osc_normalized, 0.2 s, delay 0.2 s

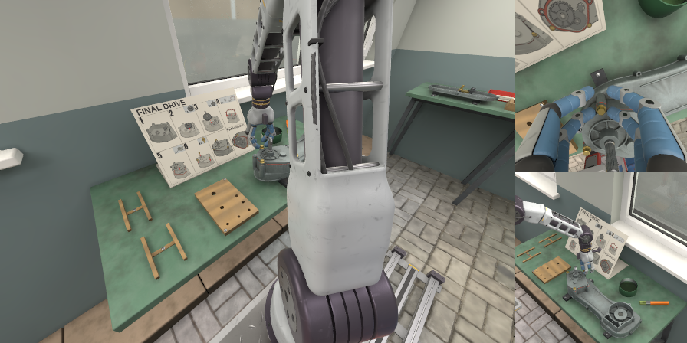R 776 -265 124, 4 -3 -100, -36 -93 2, 17, tips 18 -17 147, 18 16 147, -18 17 147, -18 -17 147. Base. Head -39 40. Camera 303 136 490, 59 -48 -64, -63 -77 0

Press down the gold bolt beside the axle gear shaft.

[0.005, 0.032, 0.000, 0.026, -0.007, 0.461, 0.72, 0.000, 0.000, 0.000, 0.000, 0.000, 0.000, 0.000, 0.000, 0.000, 0.000, 0.000, 0.000, 0.000, 0.000, 0.000, 0.000, 0.000]
